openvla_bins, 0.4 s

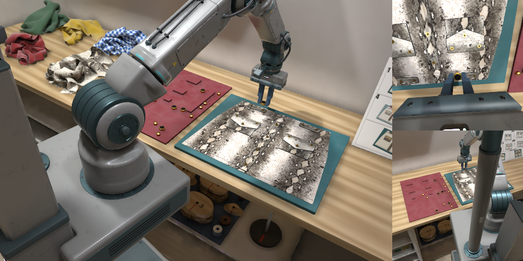R 239 -104 1165, -4 78 63, -84 -37 41, 19. Base. Camera 712, 4 -78 -62

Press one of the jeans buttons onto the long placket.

156 156 105 128 128 128 0 128 128 128
